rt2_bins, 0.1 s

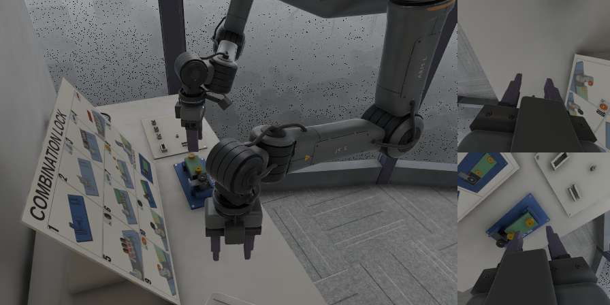R 308 -64 99, 0 1 -100, -46 -89 -1, 50. L 347 300 90, 0 0 -100, 95 -32 0, 49. Base. Camera 495 633 595, -31 -74 -60, -93 37 2

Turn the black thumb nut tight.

0 126 109 129 126 128 117 119 128 128 128 128 128 128 123 128 128 128
